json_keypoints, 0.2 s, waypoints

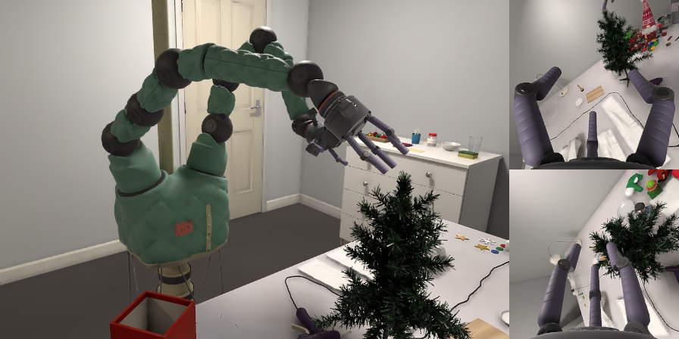R 846 54 1233, 78 22 -59, -4 -92 -40, 46. L 535 282 1168, 94 -32 -14, -32 -95 -3, 102. Camera 1256 -610 1413, -75 60 -27, 62 78 2
{"right": {"points": [752.5, 27.3, 1303.4, 846.9, 84.5, 1245.8, 844.2, 23.9, 1219.3]}, "left": {"points": [422.3, 320.1, 1184.3, 515.2, 224.4, 1166.1, 554.7, 339.8, 1169.9]}}

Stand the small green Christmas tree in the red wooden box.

{"right": {"points": [773.1, 34.3, 1280.6, 867.5, 91.5, 1223.0, 864.8, 30.9, 1196.5]}, "left": {"points": [422.5, 320.1, 1184.1, 515.4, 224.5, 1165.9, 554.9, 339.8, 1169.8]}}
